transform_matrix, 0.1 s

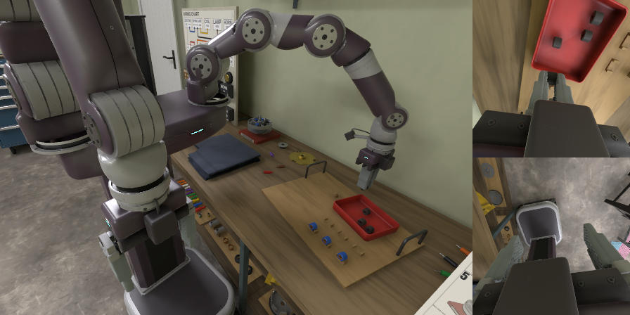R 377 -170 235, 0 0 -100, 0 -100 0, 94. L 484 451 109, -2 -1 -100, -27 -96 1, 14. Base. Camera 627 -252 555, -61 60 -51, 70 72 1
right matrix: 1.000 0.000 -0.002 0.377 0.000 -1.000 -0.001 -0.170 -0.002 0.001 -1.000 0.235; gripper: 0.094
left matrix: 0.963 -0.271 -0.018 0.484 -0.271 -0.963 -0.006 0.451 -0.016 0.011 -1.000 0.109; gripper: 0.014
base: 0.000 0.000 0.000

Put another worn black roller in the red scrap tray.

right matrix: 1.000 0.000 -0.001 0.377 0.000 -1.000 0.000 -0.170 -0.001 0.000 -1.000 0.236
left matrix: 0.944 -0.329 -0.009 0.491 -0.329 -0.944 0.001 0.450 -0.009 0.002 -1.000 0.076; gripper: 0.000
